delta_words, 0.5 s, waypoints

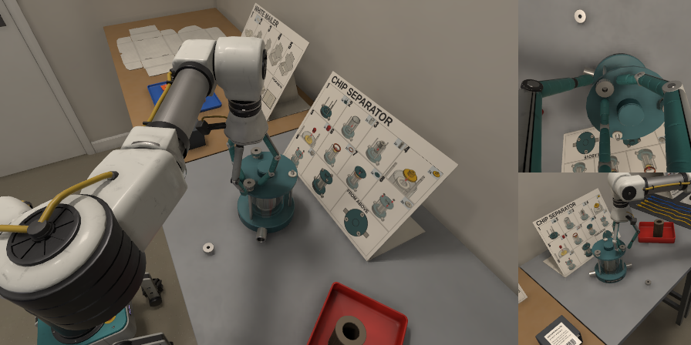R -30 535 485, 0 100 0, 36 0 93, 39, tips 0 -26 199, 22 13 199, -22 13 199. Base. Camera 705, -1 72 70, 100 1 0

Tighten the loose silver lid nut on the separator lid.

R right 0 tipaway 0 close 14t500508500i495496500m507495500 B500500500
